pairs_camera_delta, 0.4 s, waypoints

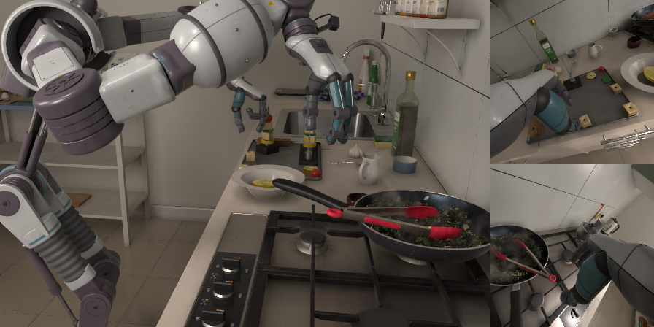R 147 -68 869, -3 95 30, 39 29 -88, 76, tips 21 10 153, 30 106 155, 5 106 155. L 18 -120 1529, -1 99 14, -100 -1 0, 20, tips 22 -29 154, 23 -86 155, 9 -54 93. Base. Camera 480, 0 -95 -32

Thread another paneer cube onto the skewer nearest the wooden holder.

R: position x=+0 y=+0 z=+0 grip=+1 thumb thumb_x=+0 thumb_y=+0 thumb_z=+0 index index_x=+0 index_y=+1 index_z=+0 middle middle_x=+0 middle_y=-1 middle_z=+0 | L: position x=+0 y=+33 z=+10 rotation rx=-0.1 ry=+0.1 rz=-0.1 grip=-1 thumb thumb_x=+0 thumb_y=+0 thumb_z=+0 index index_x=+0 index_y=+0 index_z=+0 middle middle_x=-1 middle_y=+0 middle_z=-1 | base forward=+0 left=+0 turn_left=+0.0
